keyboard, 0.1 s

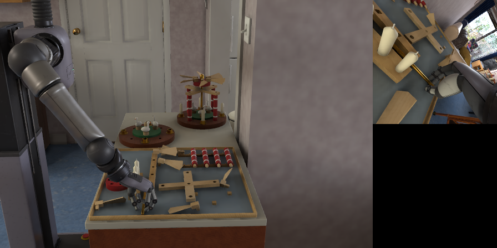R -124 580 896, 0 100 0, 100 0 3, 12, tips 13 26 105, 20 52 105, 5 51 105, -8 34 51. Base. Camera 598, 0 35 94, 100 1 0

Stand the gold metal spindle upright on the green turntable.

> a1 r6 s1 x1 thumb 0 1 1
